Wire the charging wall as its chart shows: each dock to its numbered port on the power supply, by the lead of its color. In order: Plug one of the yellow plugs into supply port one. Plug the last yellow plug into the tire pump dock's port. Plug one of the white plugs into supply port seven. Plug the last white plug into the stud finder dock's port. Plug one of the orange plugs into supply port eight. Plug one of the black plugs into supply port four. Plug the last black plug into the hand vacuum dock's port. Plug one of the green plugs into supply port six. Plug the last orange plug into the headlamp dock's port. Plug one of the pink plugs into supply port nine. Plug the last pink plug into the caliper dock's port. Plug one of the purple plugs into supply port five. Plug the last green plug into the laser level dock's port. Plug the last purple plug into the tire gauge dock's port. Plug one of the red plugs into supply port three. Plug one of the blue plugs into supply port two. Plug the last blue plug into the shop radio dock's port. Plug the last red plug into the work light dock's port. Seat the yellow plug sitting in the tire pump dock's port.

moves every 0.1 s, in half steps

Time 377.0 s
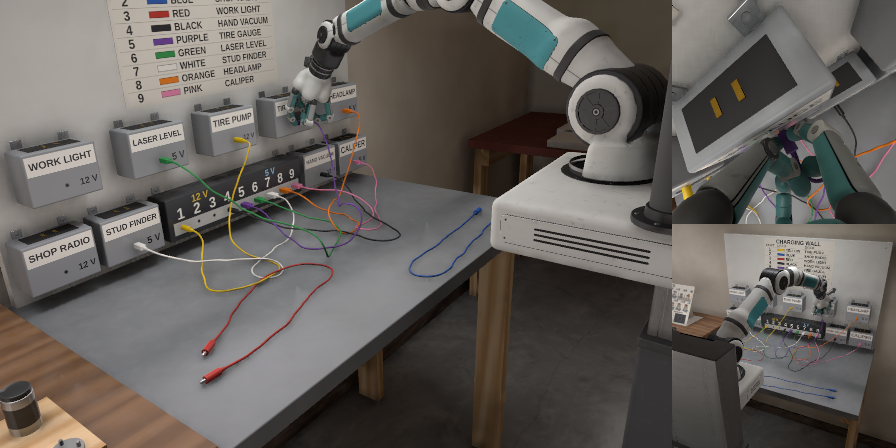C521 R472571627456583535565556449039t500528600i511503644m516522609r484522608l487504645e560495527

R497506503
R497506503
R497504503
R497498503
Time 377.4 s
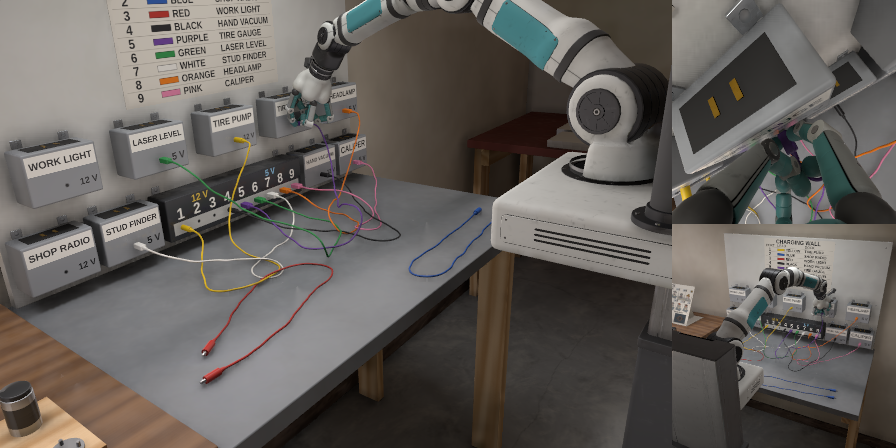C521 R472572627456583535565556449039t500528600i511503644m516522609r484522608l487504645e560495527

R498494506
R498494506
R497498503
R497502503
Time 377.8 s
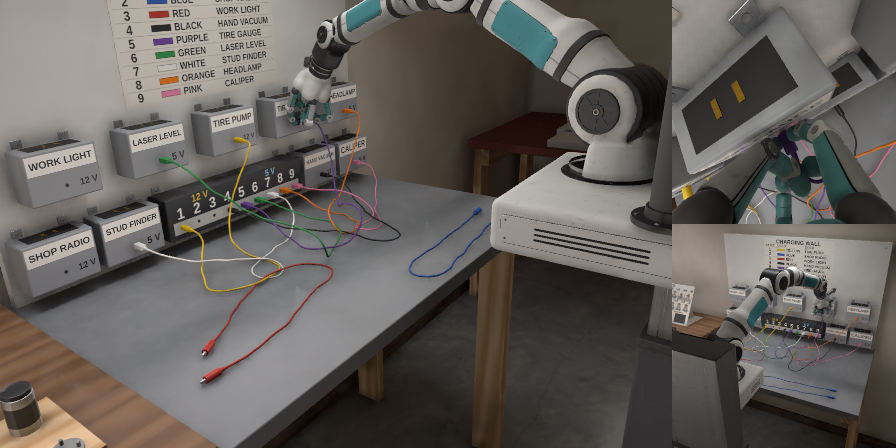C521 R472571627456583535565556449039t500528599i511503644m516522609r484522608l487505645e560495527

R499506504
R498506506
R496502505
R497498503
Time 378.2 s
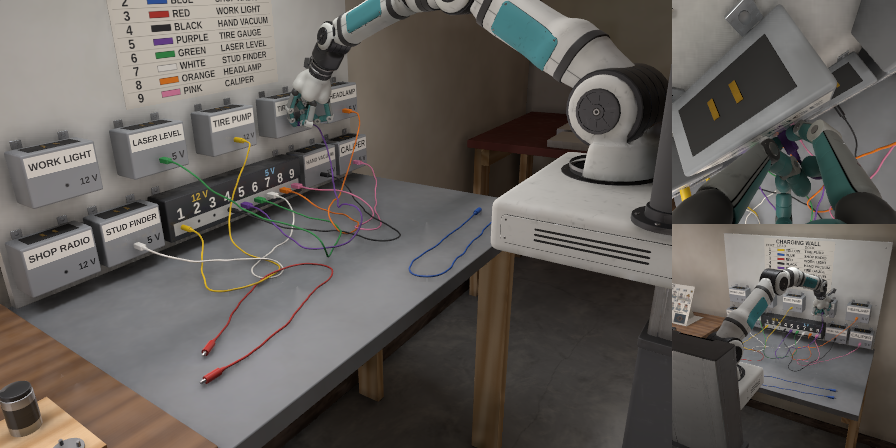C521 R471572627456583535565556449039t500528600i511503644m516522609r484522608l486505645e560496527

hold
hold
hold
R503500499
R506502496
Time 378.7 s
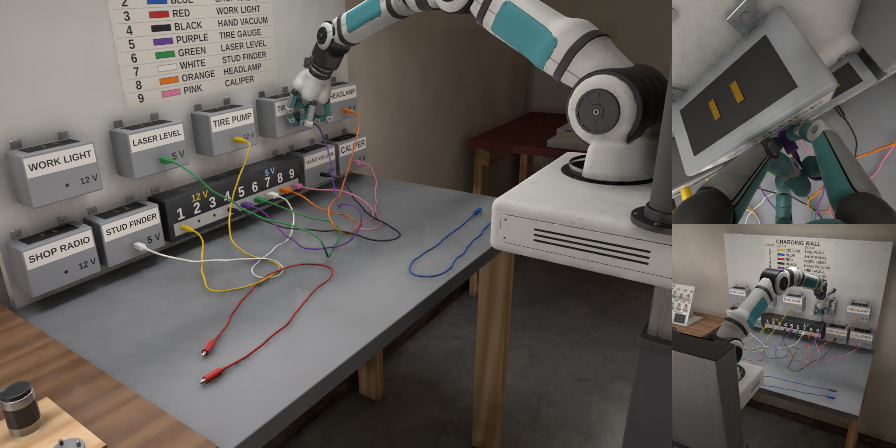C521 R471572627456583535565556449039t500528599i511503644m516522609r484522608l486505645e560495527

R506502496
hold
hold
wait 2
Ri506498500l494498500
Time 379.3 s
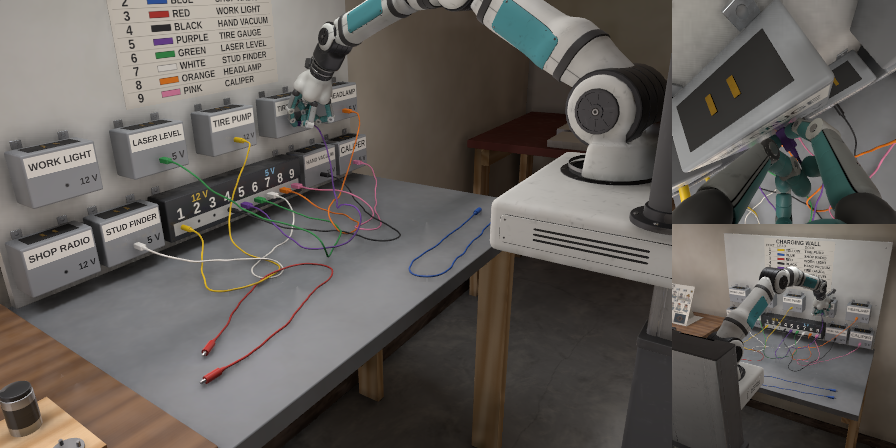C521 R472572627456582535565557449039t500528599i512500645m516522609r484522608l487501646e560494527

hold
hold
Ri506498500l494498500
Ri506497501l496496500
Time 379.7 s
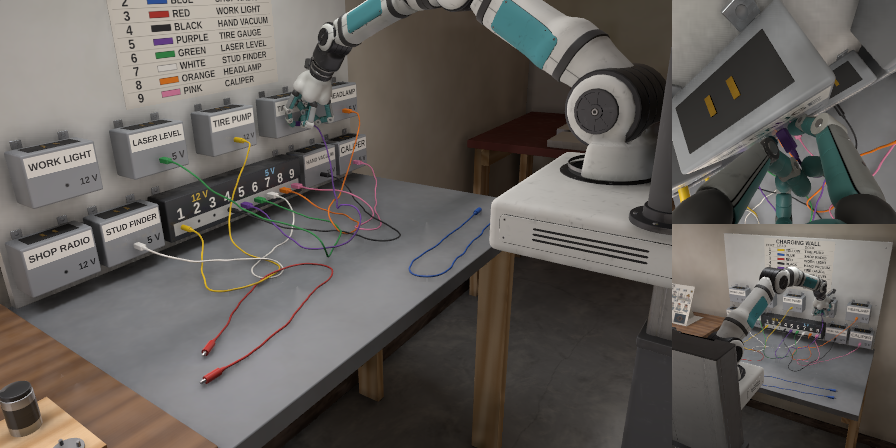C521 R472572627456582536565557449039t500528600i518498644m516522609r484522608l480499646e560494527

Ri505497501l498497500
Ri504496502l500498501
Ri504495502
Ri504494502
Ri504493503
Ri504492503
Ri503491503
R502498501
